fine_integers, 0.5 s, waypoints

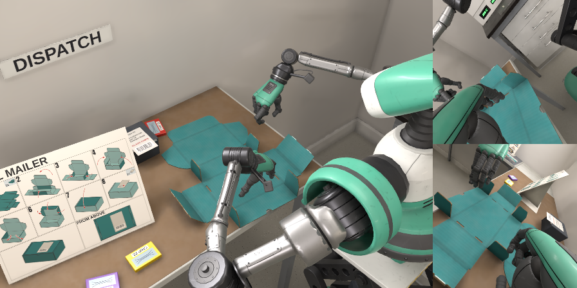R 537 -120 107, -7 0 -100, 0 100 0, 25, tips 16 19 106, 16 75 108, 6 43 74, -10 40 66, -22 39 60. L 359 106 108, 18 0 -98, 1 100 0, 96, tips 16 12 123, 21 -104 125, 4 -106 125, -13 -105 122, -28 -99 105. Base. Camera -246 799 1137, 54 -48 -69, -65 -76 1
53689,-12046,10721,-12,-30731,-40,2549,1626,1878,10625,1626,7514,10759,615,4339,7397,-984,4049,6620,-2161,3931,5960,35924,10585,10793,87,29621,-36,9600,1559,1199,12308,2051,-10398,12477,406,-10562,12537,-1262,-10478,12196,-2803,-9931,10504,0,0,0

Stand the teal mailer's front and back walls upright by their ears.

53608,-12108,10639,8,-30826,-140,9026,1645,-1149,12330,1990,10268,12533,444,9896,12664,-1489,9067,12436,-2762,7867,10948,35983,10651,10813,71,29685,-140,9600,1546,1237,12333,2097,-10563,12388,396,-10656,12510,-1290,-10734,12127,-2756,-10409,10216,0,22,0
